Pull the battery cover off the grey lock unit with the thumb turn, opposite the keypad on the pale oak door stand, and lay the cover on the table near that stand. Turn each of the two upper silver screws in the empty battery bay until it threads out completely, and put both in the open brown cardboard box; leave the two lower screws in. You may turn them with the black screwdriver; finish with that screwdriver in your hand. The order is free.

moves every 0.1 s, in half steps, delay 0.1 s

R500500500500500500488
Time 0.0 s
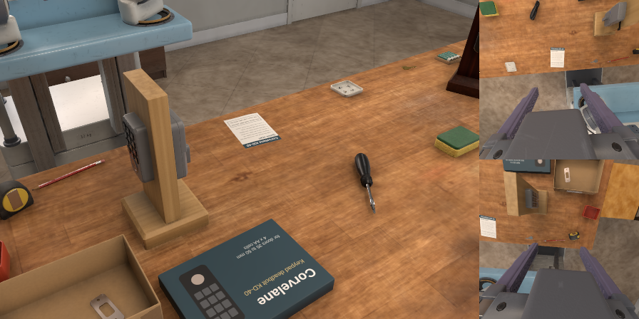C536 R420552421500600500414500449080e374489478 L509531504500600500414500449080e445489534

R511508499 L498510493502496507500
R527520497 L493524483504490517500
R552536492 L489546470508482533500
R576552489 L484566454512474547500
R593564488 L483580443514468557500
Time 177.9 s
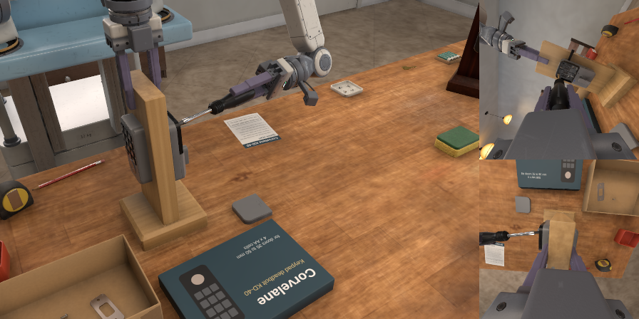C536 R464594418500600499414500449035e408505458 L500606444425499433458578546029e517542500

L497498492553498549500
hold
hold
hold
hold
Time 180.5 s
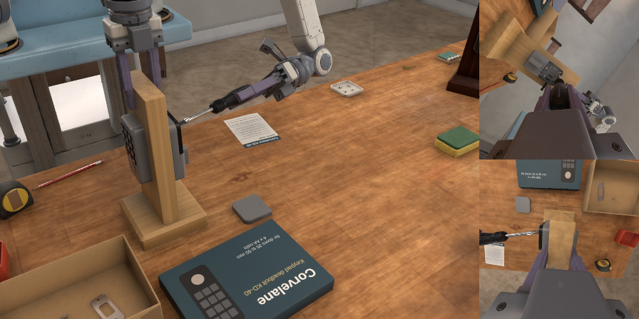C536 R464594418500600499414500449035e408505458 L502607443428501431535414463029e517542501

L500494500378500384500
L499494502378500384500
L499494502380500385500
L499494502378500387500
L497496503378500387500
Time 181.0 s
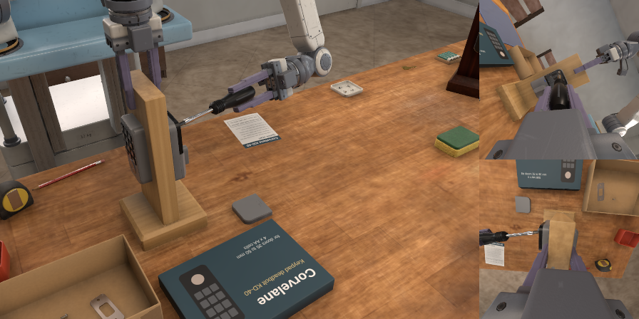C536 R464594418500600499414500449035e408505458 L501606443428499431462417540029e517542501

L497498503378500387500
L496498505386500391500
L493498499415500418500
L490498494454500458500
L492500491512500513500
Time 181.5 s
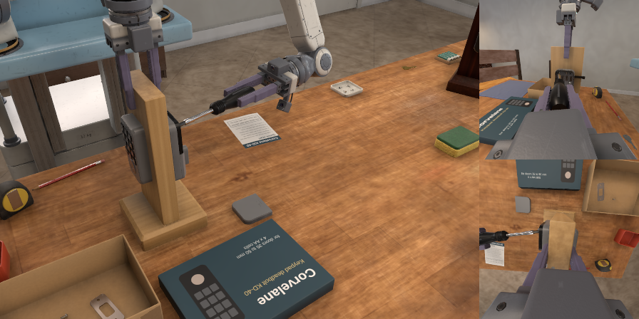C536 R464594418500600499414500449035e408505458 L501606443427499432432501573029e517541501

L498500490562498559500
L498502490597498592500
L499502492613498608500
L499504492619498613500
L499504492622498616500
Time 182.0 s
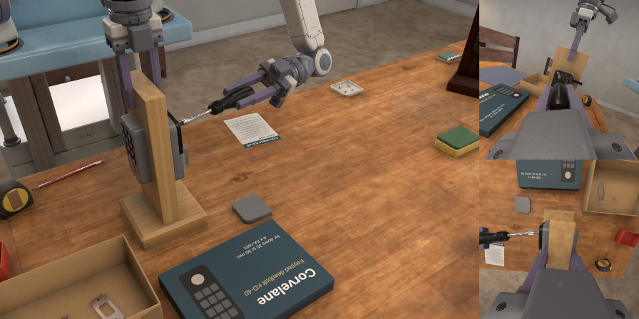C536 R464594418500600499414500449035e408505458 L501606443427499431444443560029e517541500

L498504493623498617500
L498506493623498617500
L497506495623498617500
L495506493623498617500
L494506495622498619500
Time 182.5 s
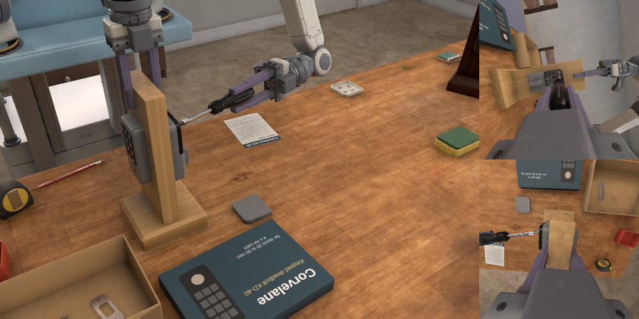C536 R464594418500600499414500449035e408505458 L501607442428501431509401489029e517541501

L493504496622498619500
L493504496623498617500
L491502498623498617500
L491502498623498617500
L491500498623496617500
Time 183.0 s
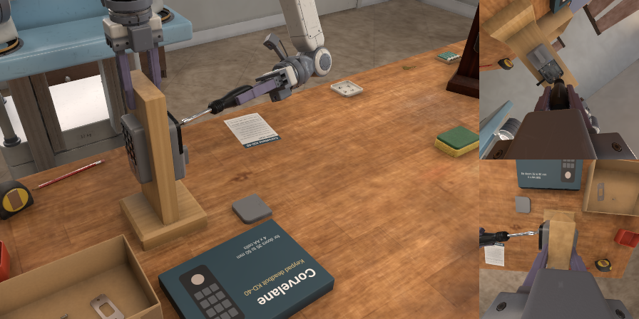C536 R464594418500600499414500449035e408505458 L501608443427502432564469430029e517541500

L491500498623496617500
L491498498623496617500
L493496496623498617500
L494496495623498617500
L494496495623498617500
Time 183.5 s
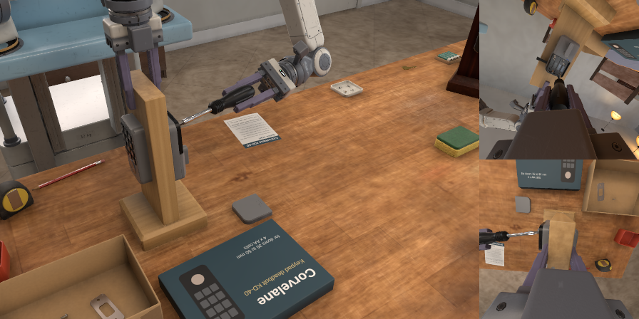C536 R464594418500600499414500449035e408505458 L500608444426502433547572449029e517541500

L494494495625498616500
L495494493625498616500
L497494492625498616500
L498496493625498616500
L499496492619498611500
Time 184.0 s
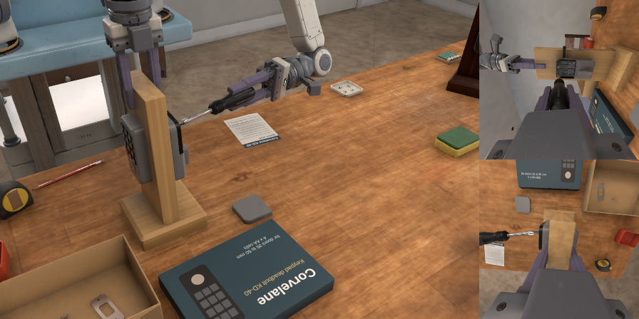C536 R464594418500600499414500449035e408505458 L500606444425499433477594525029e517542500

L498498493588498582500
L497498492553498549500
hold
hold
hold
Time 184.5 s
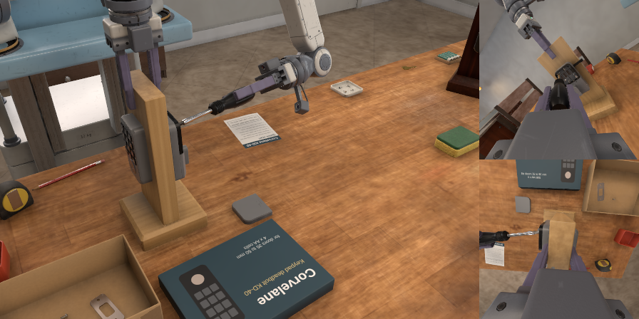C536 R464594418500600499414500449035e408505458 L500606443426499433444556561029e517541500

hold
L501502498
L506502502495498496500
L505502504465498467500
L505502504430498434500
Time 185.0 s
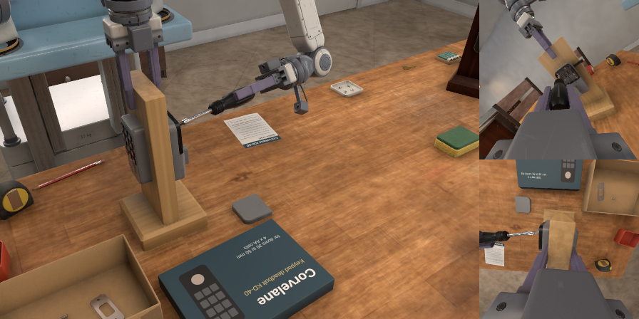C536 R464594418500600499414500449035e408505458 L500606444426499433446560559029e517542501

L502504504401500406500
L500504503388500395500
L502506501381500389500
L500506500380500388500
L501506498378500387500
